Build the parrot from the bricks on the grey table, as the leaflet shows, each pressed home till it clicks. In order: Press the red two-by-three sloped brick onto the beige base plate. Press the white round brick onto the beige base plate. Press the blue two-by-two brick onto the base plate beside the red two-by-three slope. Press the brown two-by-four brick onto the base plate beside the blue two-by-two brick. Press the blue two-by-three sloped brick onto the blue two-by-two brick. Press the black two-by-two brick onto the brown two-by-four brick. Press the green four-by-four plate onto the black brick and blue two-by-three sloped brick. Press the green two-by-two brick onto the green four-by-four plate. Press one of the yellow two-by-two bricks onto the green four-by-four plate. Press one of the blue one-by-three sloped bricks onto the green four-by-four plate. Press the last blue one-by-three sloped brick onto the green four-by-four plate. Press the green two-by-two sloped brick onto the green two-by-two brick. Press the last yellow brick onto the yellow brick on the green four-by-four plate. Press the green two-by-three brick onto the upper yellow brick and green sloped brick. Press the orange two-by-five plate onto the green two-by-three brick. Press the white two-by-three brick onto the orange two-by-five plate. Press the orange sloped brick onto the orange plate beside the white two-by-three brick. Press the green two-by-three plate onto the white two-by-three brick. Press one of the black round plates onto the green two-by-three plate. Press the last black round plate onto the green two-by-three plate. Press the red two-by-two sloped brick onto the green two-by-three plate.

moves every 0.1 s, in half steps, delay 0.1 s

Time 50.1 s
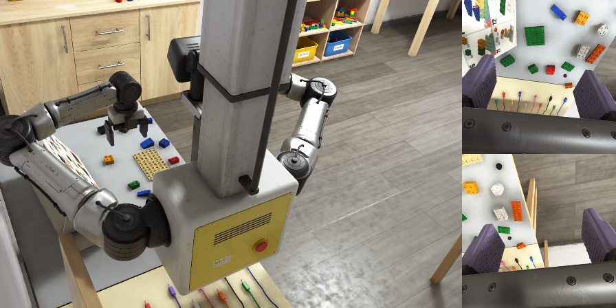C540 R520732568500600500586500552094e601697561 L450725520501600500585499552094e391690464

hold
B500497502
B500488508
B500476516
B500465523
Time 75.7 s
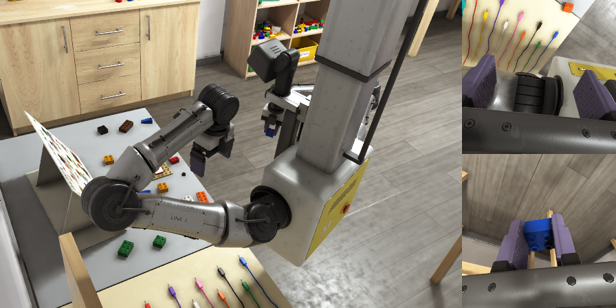C540 R586779617499600500593501464031e666719605 L514693462500600500562500578094e462677407

R624504516499494498500
R615504515499494498500
R600506514e572500433 Le499500498
R582510511500496500500
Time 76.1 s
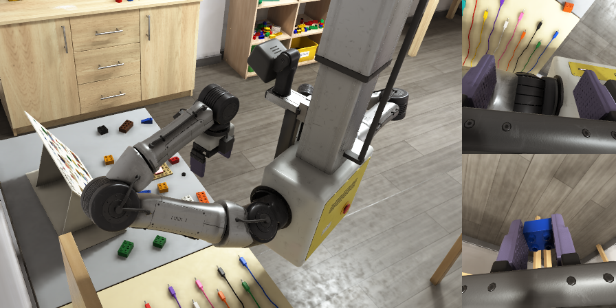C540 R610780620500600500595500468031e685718590 L514693462500600500562500578094e462677407

R559512507
R532516505
R510518503
R498518501
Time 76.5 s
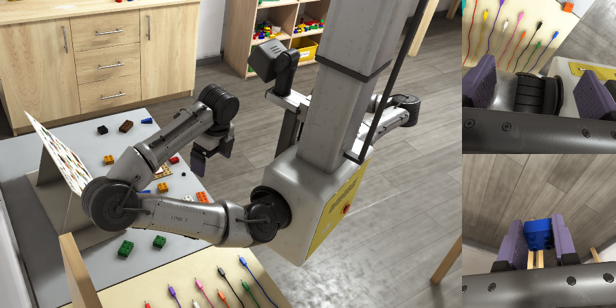C540 R619783621500600500595500469031e689718585 L514693462500600500562500578094e462677407

R498514501
R500512500
R500508500
R500504500
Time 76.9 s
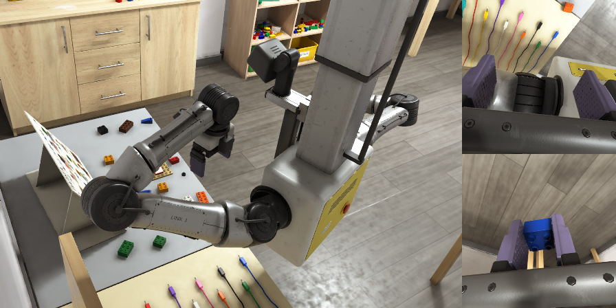C540 R618786621500600500595500469031e689717586 L514693462500600500562501578094e462677407

hold
hold
B500501502
B501503509
B502506520
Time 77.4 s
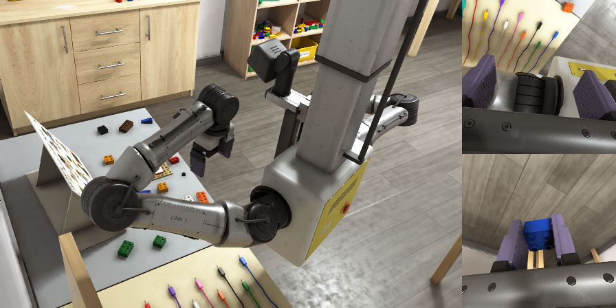C540 R618786621500600500595500470031e687717586 L514693461500600500562500578094e463677406

B503509532
B505511543
B506514552
B507516559
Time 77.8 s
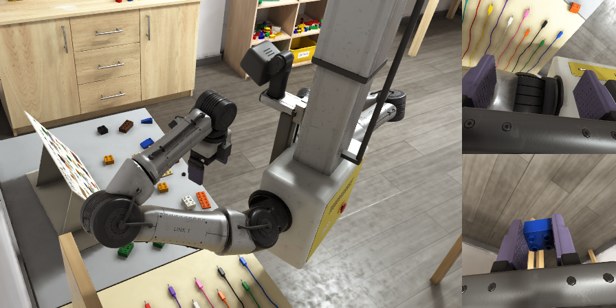C540 R599786621500600500598500480031e669717595 L512693452500600500554501584094e467677389

B509518566
B511519572
B513520577
B515520580
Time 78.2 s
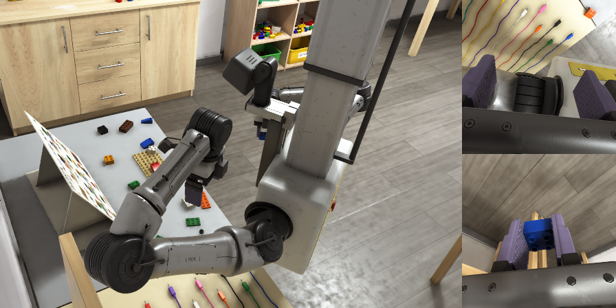C540 R561786616500600500600500500031e633717605 L510693433500600500536500593094e479677362

B516519581
B517518581
B517517579
B517516576
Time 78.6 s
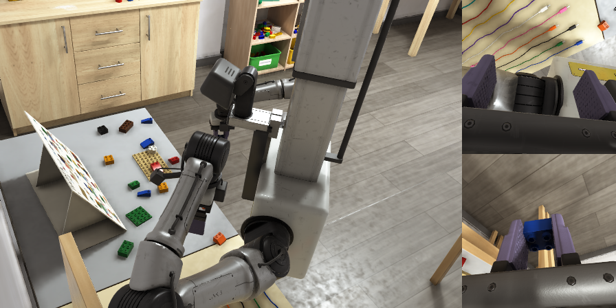C540 R516786603500600500597500523031e589717610 L511693413500600500513500599094e497677336

B517513572
B517510565
B515508557
B512507549
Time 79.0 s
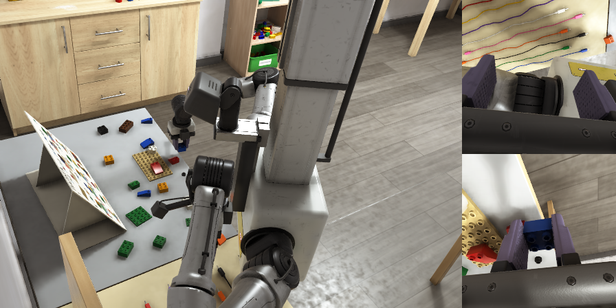C540 R480786585500600500590500543031e552717607 L514693397500600500492500600094e516677321

B510505540
B508503529
B505502518
hold
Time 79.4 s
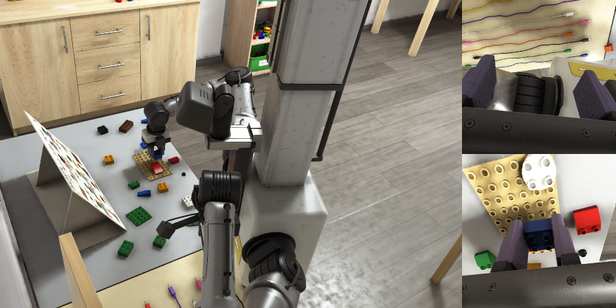C540 R463786573500600500585500552031e535717604 L517693390500600499481501598094e525677315

hold
hold
hold
hold
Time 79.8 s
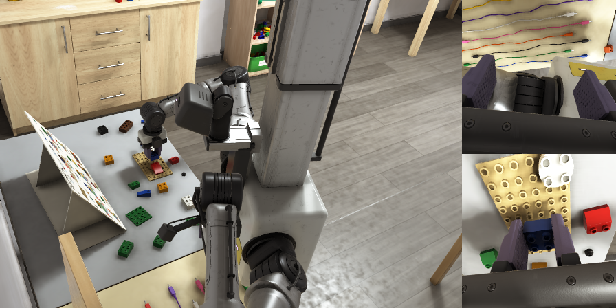C540 R463786573500600500585500553031e535717604 L517693390500600500481500598094e525677315

hold
hold
hold
hold
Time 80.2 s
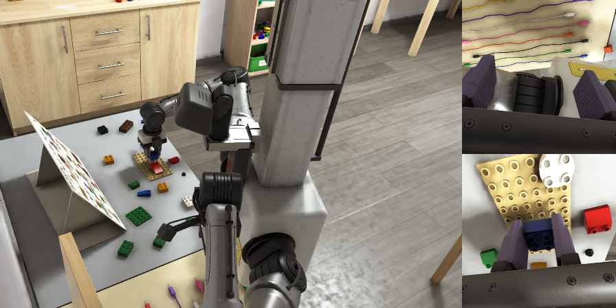C540 R463786573500600500585500553031e535717604 L517693390500600499481501598094e525677315

R497500497500498500500
R493504492
R493512494
R497520499
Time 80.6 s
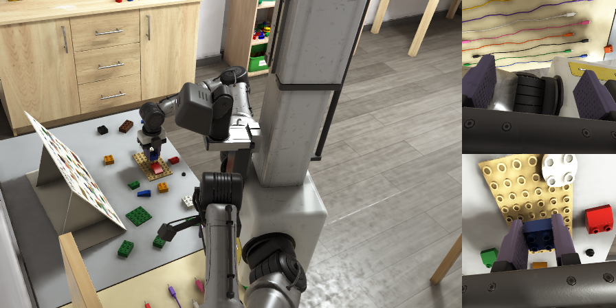C540 R462786572500600500584500554031e533718604 L517693390500600499481501598094e525677315

R502520499
R503518497
R501514497
R500510500
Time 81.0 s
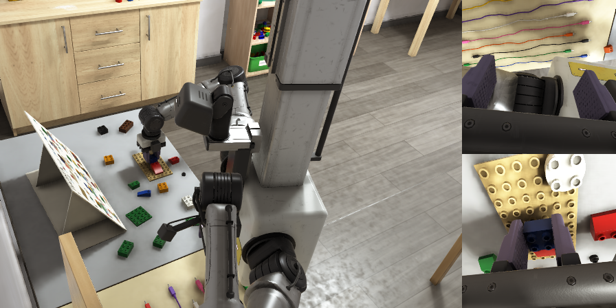C540 R462791571500600500584500554031e532718604 L517693390500600499481501598094e525677315

R500508500
R500508500
R500510500
R500512500
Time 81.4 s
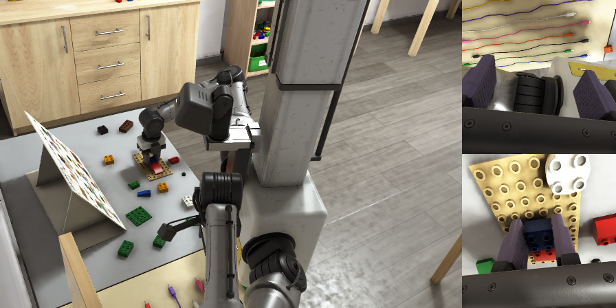C540 R462792571500600500584500554031e531717604 L517693390500600499481500598094e525677315

R500516500
R500516500
R500516500
hold
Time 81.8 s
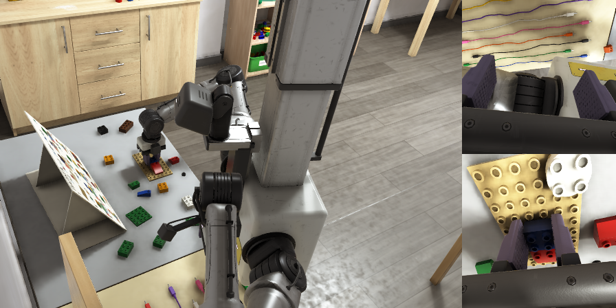C540 R462793571500600499584500554031e531717604 L517693390500600500481500598094e525677315

hold
R500508500502500499511
R500502500
hold
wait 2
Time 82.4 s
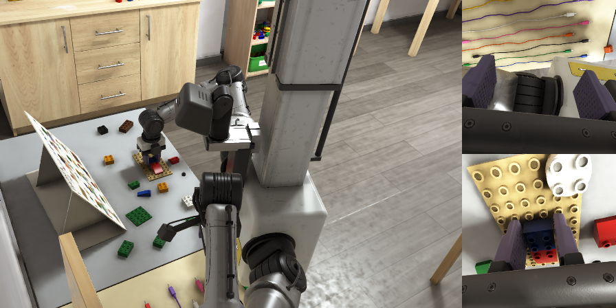C540 R462793571500600500584500554042e531718603 L517693390500600500481500598094e525677315

R500498500
hold
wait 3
R500482500
R498462505500498500536
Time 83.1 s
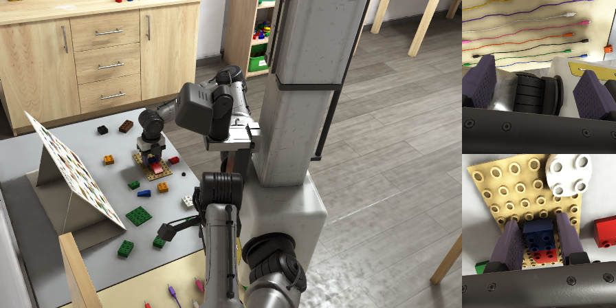C540 R462793571501600500584499554042e531717604 L517693390500600499481501598094e525677315

R485456527500488500500
R466460556500478500500
R450470580500470500500e489504500
R440480594500466500500e475506497
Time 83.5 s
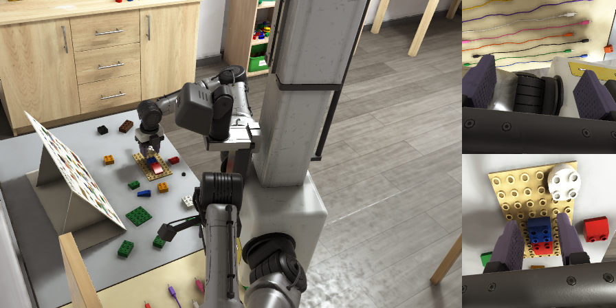C540 R457784579500600500578500563043e532717604 L517693390500600500481500598094e525677315

R437490602500464500500e464506495
R436496605500464500500
R436502605501464502500
R437508602501464502500
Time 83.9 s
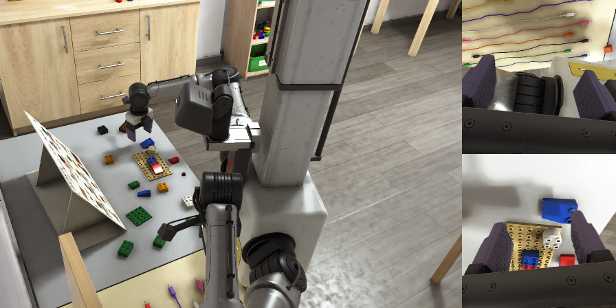C540 R444782601501600499559500581078e522718603 L517693390500600499481501598094e525677315

R442516594503466501500
R450522582502470499500
R465526559502478499500
R480526536503486501500
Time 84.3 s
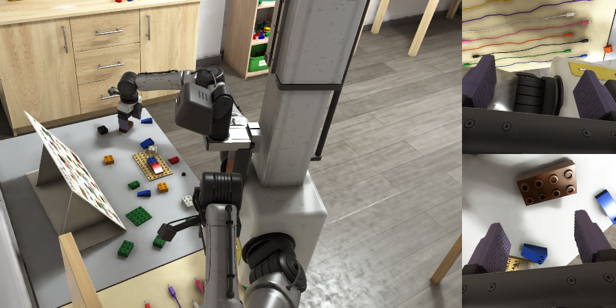C540 R433785619500600499539501592078e508719600 L517693390500600500481500598094e525677315

R491518516503492501500
hold
hold
hold
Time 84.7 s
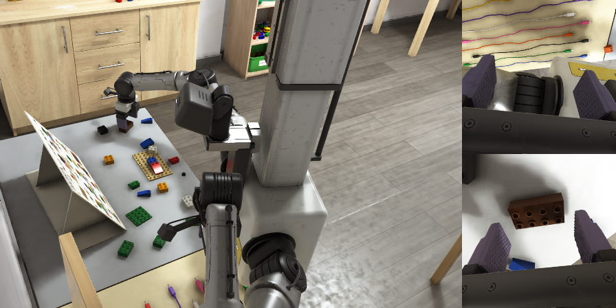C540 R431788623500600500534500594078e506720599 L517693390500600499481501598094e525677315

R500512500
R501524497
R501530497
R500526500500500500460
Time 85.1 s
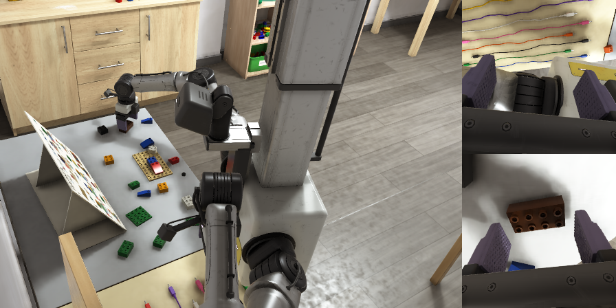C540 R431791622500600500534500594078e505721599 L517693390500600499481501598094e525677315

R500520500500500500460
R499510498500500500460
R500504500500500500460
R500502500500500500460
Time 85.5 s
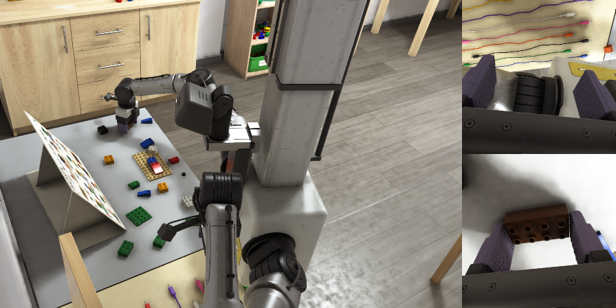C540 R431794622500600500534500594063e504721598 L517693390500600499481501598094e525677315

R500502500500500500490
R500502500500500500490
R500502500500500500490
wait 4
R500486500
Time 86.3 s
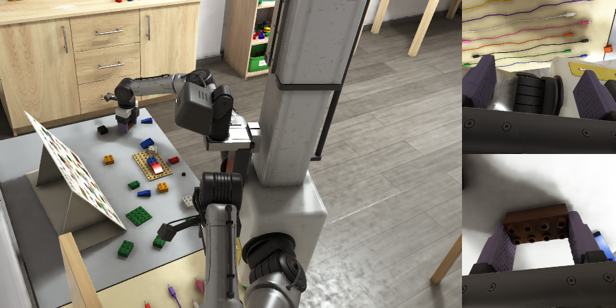C540 R431794622500600500534500594063e504721598 L517693390500600500481500598094e525677315

R502470495500502500500
R512458476500512500500
R525458454500522500500
R539464431500530500500
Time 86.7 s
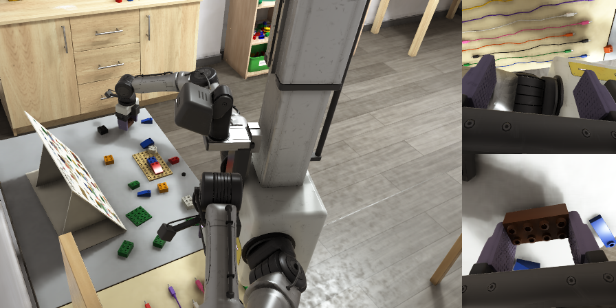C540 R433787617500600501542499591063e510719600 L517693390500600500481500598094e525677315

R548470415498534501500
R551476405497534499500e560496511
R551480405497534499500e555502509 Le501502502
R553484404499536498500e546500503
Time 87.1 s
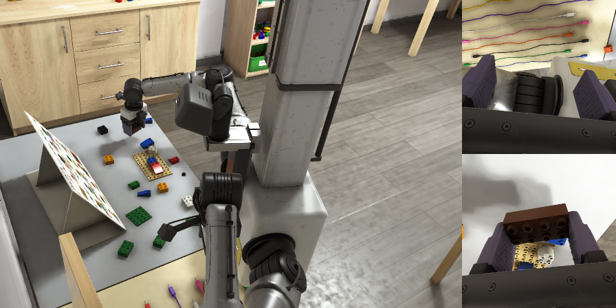C540 R444781599500600500563500578063e523718603 L517693390500600500481500598094e525678316

R553488404500536500500e539496502
R549494410498534501500e532500500
R542500421497530499500
R533506437497524499500
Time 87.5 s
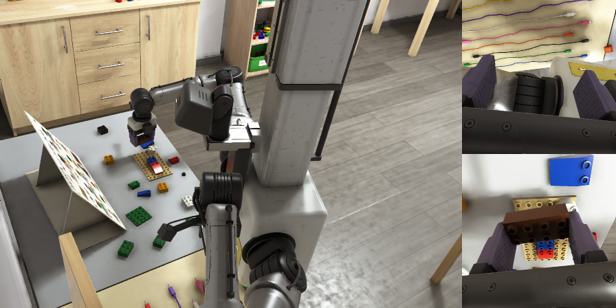C540 R454780580499600500580500560063e531718603 L517693390500600499481501598094e525677315

R523512454499518498500
R512518476
R505520491
R500518500
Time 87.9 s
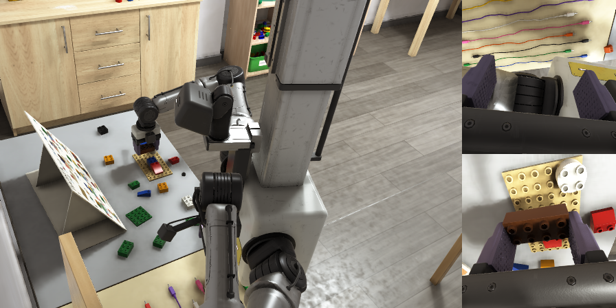C540 R457783574500600500584500553063e531717603 L517693390500600499481501598094e525677315

R500516500
R500512500
R500508500
hold
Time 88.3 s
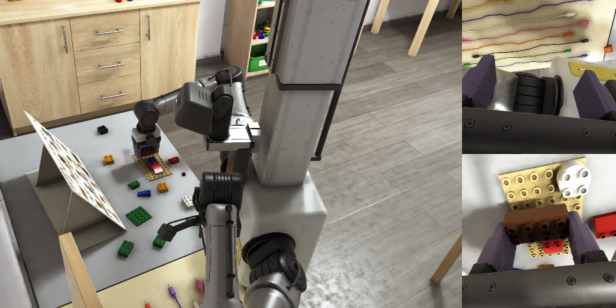C540 R457786574500600500584500554063e530717603 L517693390500600499481501598094e525677315

hold
hold
R502512499
R504522500
R510524503
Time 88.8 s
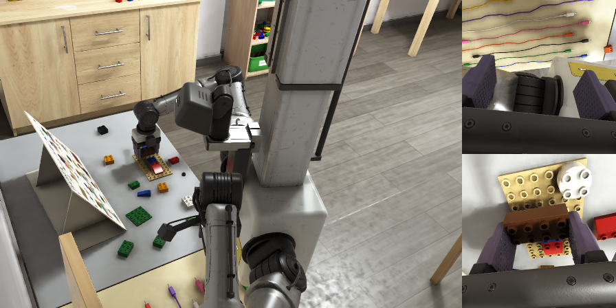C540 R457787574500600500584500554063e529717603 L517693390500600499481500598094e525677315

R513518506
R511512506
R506508504
R503506501
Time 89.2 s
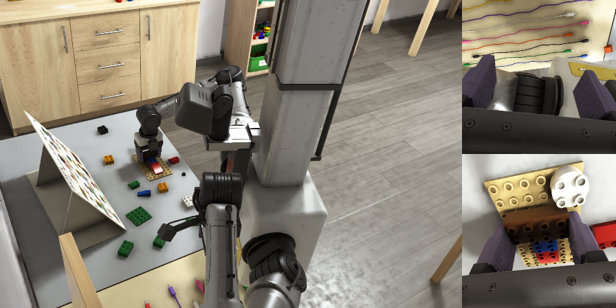C540 R460791575500600500584500554063e531717603 L517693390500600499481500598094e525677315

R500504500
R500504500
R500506500
R500512500
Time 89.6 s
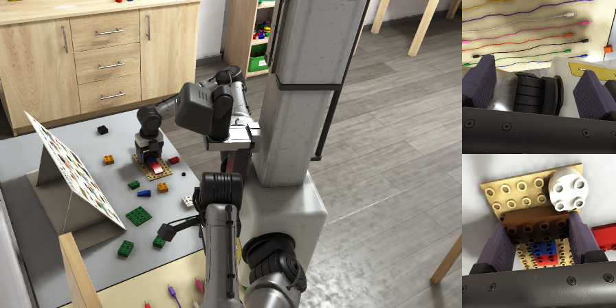C540 R460792575500600500584500554063e530717603 L517693390500600499481501598094e525677315

R500518500
R500524500
R500528500
hold
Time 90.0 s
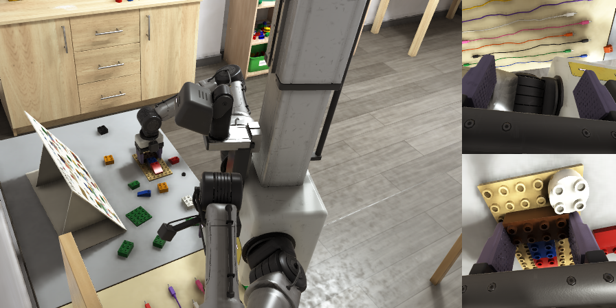C540 R460793575500600500584500554063e530717603 L517693391500600500481500598094e525677315

hold
hold
R502512499500500500511
R502504499
R502502499
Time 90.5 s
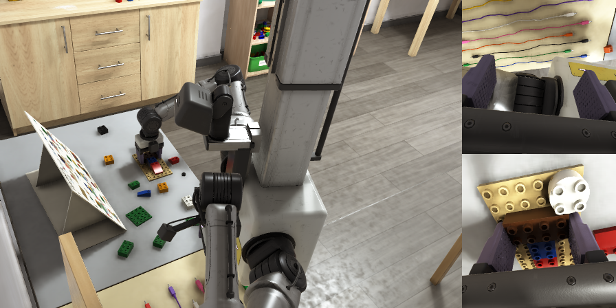C540 R460793575500600500584500554063e530717603 L517693390500600500481500598094e525677315

hold
R500500500
hold
hold
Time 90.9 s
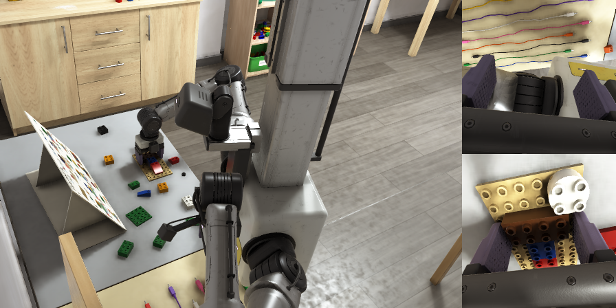C540 R460793575500600500584500554074e530717603 L517693390500600500481500598094e525677315

hold
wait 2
R500480500
R499460503500496500465e517502500
R495458510500472500500e516502498
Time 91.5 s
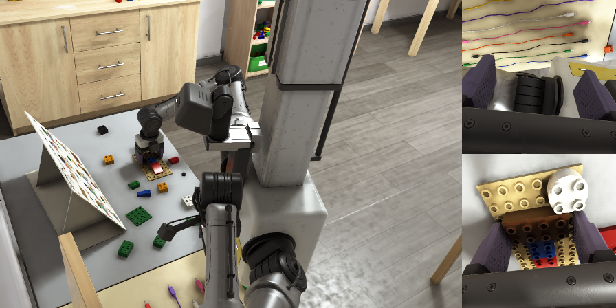C540 R460790575500600500584500554074e532717604 L517693390500600499481501598094e525677315

R495468521500446500500e513502501
R490476534500426500500e511500500
R488482546500414500500e506500500
R486488551500410500500e504498500
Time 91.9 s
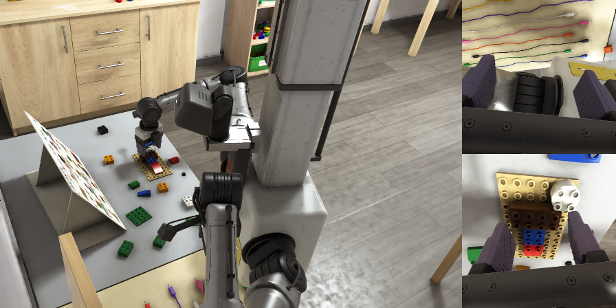C540 R458784580500600500555500584055e534717604 L517693390500600499481501598094e525677315

R486494553500408500500e500498500
R486500553500408500500e497500499
R487506550500410500500e494500500
R490516545500416500500e492500501
